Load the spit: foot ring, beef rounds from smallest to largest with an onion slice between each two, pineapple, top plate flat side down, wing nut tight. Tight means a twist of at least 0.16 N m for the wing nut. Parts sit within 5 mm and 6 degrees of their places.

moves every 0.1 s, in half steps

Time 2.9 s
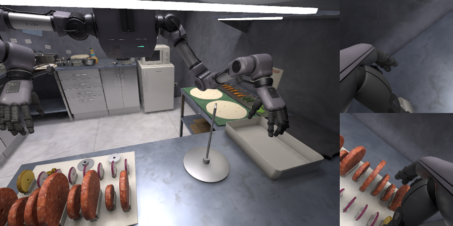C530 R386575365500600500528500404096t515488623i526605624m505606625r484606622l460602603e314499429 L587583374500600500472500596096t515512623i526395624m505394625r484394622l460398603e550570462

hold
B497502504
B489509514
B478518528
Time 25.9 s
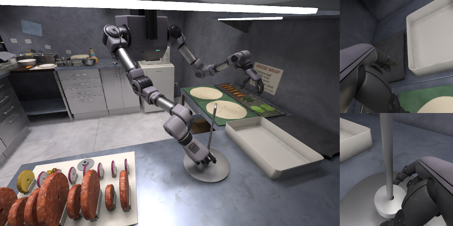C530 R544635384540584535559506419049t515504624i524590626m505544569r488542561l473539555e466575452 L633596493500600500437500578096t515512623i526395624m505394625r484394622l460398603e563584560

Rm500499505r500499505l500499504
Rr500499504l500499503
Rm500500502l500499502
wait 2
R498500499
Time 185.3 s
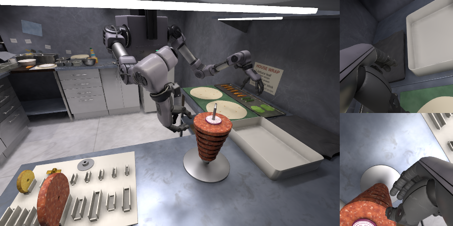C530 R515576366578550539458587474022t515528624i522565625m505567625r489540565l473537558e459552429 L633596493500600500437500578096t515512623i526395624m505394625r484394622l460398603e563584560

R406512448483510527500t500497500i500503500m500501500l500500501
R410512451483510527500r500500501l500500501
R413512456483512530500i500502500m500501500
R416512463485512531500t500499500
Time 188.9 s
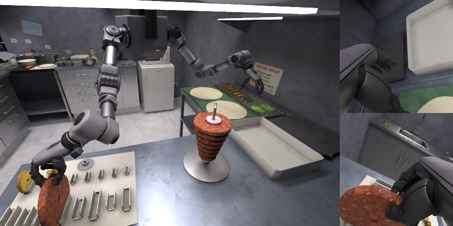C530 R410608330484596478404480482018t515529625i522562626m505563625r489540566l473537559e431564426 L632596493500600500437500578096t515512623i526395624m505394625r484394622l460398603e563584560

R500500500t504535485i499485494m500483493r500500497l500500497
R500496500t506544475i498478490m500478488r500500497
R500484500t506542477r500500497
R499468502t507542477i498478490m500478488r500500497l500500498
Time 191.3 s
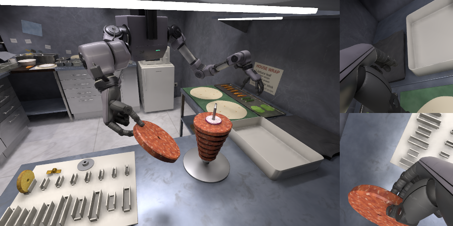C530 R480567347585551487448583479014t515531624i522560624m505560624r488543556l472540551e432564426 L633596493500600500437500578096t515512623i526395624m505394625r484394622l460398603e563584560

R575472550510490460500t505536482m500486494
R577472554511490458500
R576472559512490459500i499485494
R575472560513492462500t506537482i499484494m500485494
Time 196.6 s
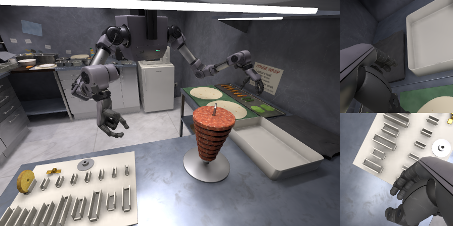C530 R454591373577562486436573476023t515528624i522566625m505566625r489540566l473538559e387578445 L632596493500600500437500578096t515512623i526395624m505394625r484394622l460398603e563584560

R396528486490510537500
R399526485488510536500
R397528484488510536500
R396528486490508537500
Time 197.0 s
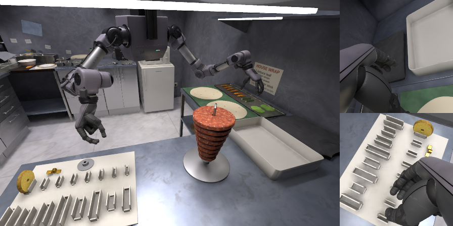C530 R432598369557579476418552476023t515528624i522566625m505566625r489540566l473538559e375572448 L633596493500600500437500578096t515512623i526395624m505394625r484394622l460398603e563584560

R396528486491508536500
R397528484490510534500
R399528485491510533500
R396532486492508534500
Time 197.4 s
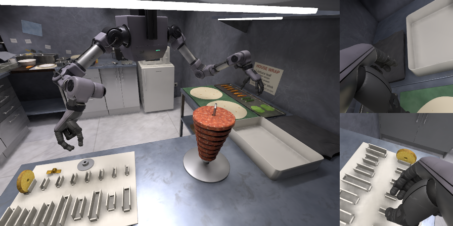C530 R409604366534588468406528479023t515528624i522566625m505566625r489540566l473538559e365566451 L633596493500600500437500578096t515512623i526395624m505394625r484394622l460398603e563584560

R397530484491506533500
R395530485491508533500
R396530486491508533500
R399532485492506531500
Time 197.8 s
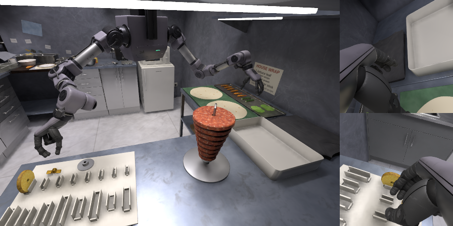C530 R387610362511591461402504482023t515528624i522566625m505566625r489540566l473538559e361563454 L632596493500600500437500578096t515512623i526395624m505394625r484394622l460398603e563584560

R396534486492506531500
R399530485493506530500
R417526488494504525500
R442518492494502518500
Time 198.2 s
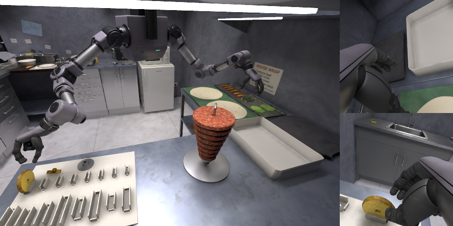C530 R366617359491590457402483486023t515528624i522566625m505566625r489540566l473538559e360566457 L632596493500600500437500578096t515512623i526395624m505394625r484394622l460398603e563584560

R470512497497502510500
hold
hold
hold
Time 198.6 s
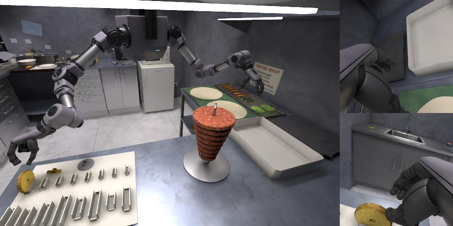C530 R362618359486589456403479487023t515528624i522566625m505566625r489540566l473538559e361568458 L633596493500600500437500578096t515512623i526395624m505394625r484394622l460398603e563584560

R500518490497500500500
R503536482
R507546480
R507544480t500501500i500499500m500498500
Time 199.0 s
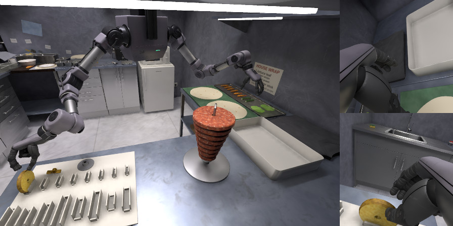C530 R362624356486589456403478487023t515528624i522566625m505566625r489540566l473538559e368575458 L633596493500600500437500578096t515512623i526395624m505394625r484394622l460398603e563584560

R505532486t500504500i500496500m500495500
R502516494m500495500
Rt500504500i500496500m500495500
Rt500503500i500496500m500495500
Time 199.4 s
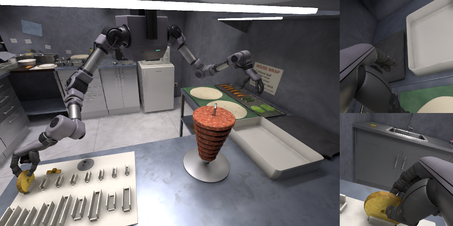C530 R363628354486588455403478487015t515532624i522562625m505561625r489540566l473538559e373579457 L632596493500600500437500578096t515512623i526395624m505394625r484394622l460398603e563584560

Rt500503500i500496500m500495500
Rt500499500i500496500m500499500
Rt500504499i500499500m500498499
Rt501512496i500496498m500495497r500500498l500500498
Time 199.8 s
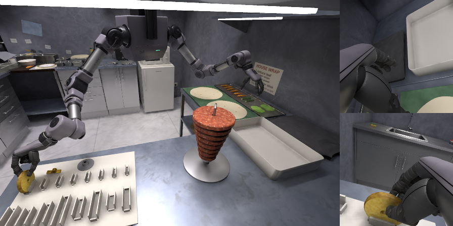C530 R363628354486588455403478487012t515531624i521559625m505559626r489540566l473538559e373579457 L632596493500600500437500578096t515512623i526395624m505394625r484394622l460398603e563584560

R501496498t502520494i499493497m500491496r500500497
R502482501t502519494i499492497m500491496r500500497l500500497
R500466503t502518494i499491497m500491496r500500497
R501442513m500490496r500500497l500500498
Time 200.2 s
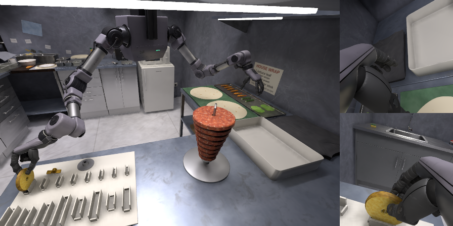C530 R363625354486588455403478487008t515535624i521559625m505558625r489540562l473538556e371577457 L633596493500600500437500578096t515512623i526395624m505394625r484394622l460398603e563584560

R511426523501500496500l500500498
R547432524501502486500r500500497l500500498
R582450520501502478500
R606460518502502474500r500501497l500501498
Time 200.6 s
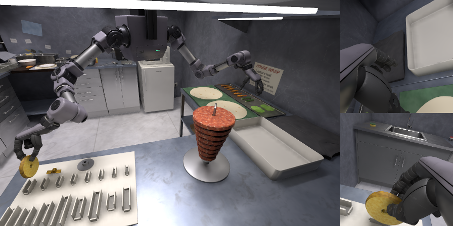C530 R372612359493589455402486488008t515535624i521558625m505557625r489540559l473538554e361566456 L632597493500600500437500578096t515512623i526395624m505394625r484394622l460398603e563584560

R607464517502500474500
R605464515500500473500
R607462517500500470500r500501499l500501498
R605464515503498470500
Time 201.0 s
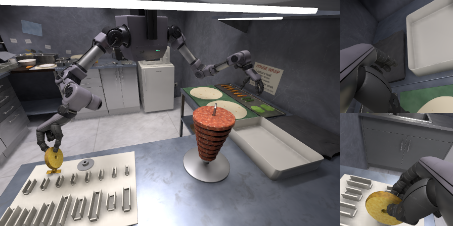C530 R395604362510589455401505488008t515534624i521558625m505557625r488542557l473539552e367571454 L633596493500600500437500578096t515512623i526395624m505394625r484394622l460398603e563584560

R605464515503494470500
R605464515503492470500
R605464515502492467500
R605466515503492465500
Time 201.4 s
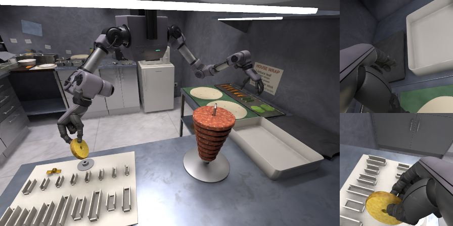C530 R418596366532584457405528484008t515534624i521558625m505557625r488542556l472539551e378578451 L633596493500600500437500578096t515512623i526395624m505394625r484394622l460398603e563584560

R604466514505490466500
R604466514505488466500
R602466513505488466500
R604466514506488465500
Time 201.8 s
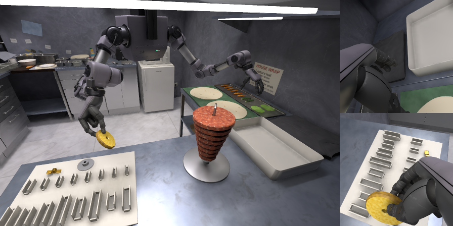C530 R440589369555575463416550478008t515534624i521558625m505557625r488542556l472539551e391583448 L632596493500600500437500578096t515512623i526395624m505394625r484394622l460398603e563584560

R604466514508488466500
R607466514510486466500
R605466513512486467500
R604466514512488467500
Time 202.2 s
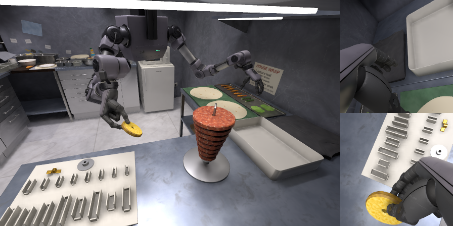C530 R463581372575561474433570475008t515534624i521558625m505557625r488542556l472539551e407585444 L633596493500600500437500578096t515512623i526395624m505394625r484394622l460398603e563584560

R602468513514488468500
R602468513514488471500
R605466513514488471500
R607468514516490472500
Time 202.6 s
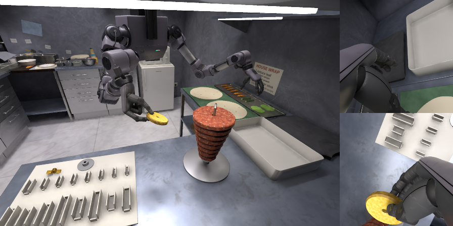C530 R486574376588545486453585479008t515534624i521558625m505557625r488542556l472539551e424584442 L633596493500600500437500578096t515512623i526395624m505394625r484394622l460398603e563584560

R608468515517490473500
R607466514518490476500
R604466514517490477500
R608466515517490477500
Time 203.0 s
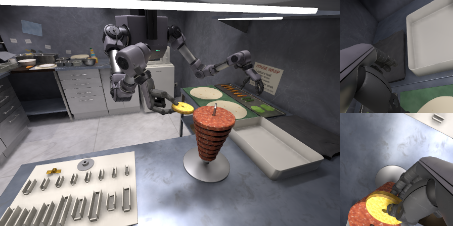C530 R508566379595530498470595487008t515534624i521558625m505557625r488542556l472539551e442580441 L632596493500600500437500578096t515512623i526395624m505394625r484394622l460398603e563584560

R608468515518492479500
R604472514517492480500
R597480514515494483500
R575494513509496492500
